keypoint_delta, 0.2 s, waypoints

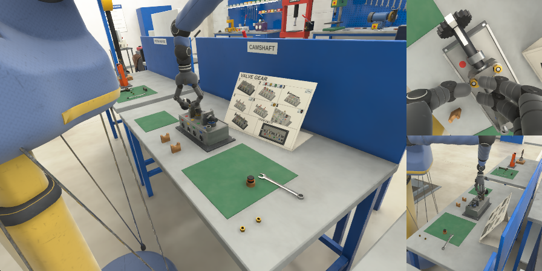R -105 388 1057, 0 100 0, 100 0 -6, 8, tips 0 -16 159, 15 15 160, -15 14 160. Camera 539, -5 47 88, 100 10 0

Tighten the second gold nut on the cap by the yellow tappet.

R504500500507500490493500510t500500499i500495500m500495500
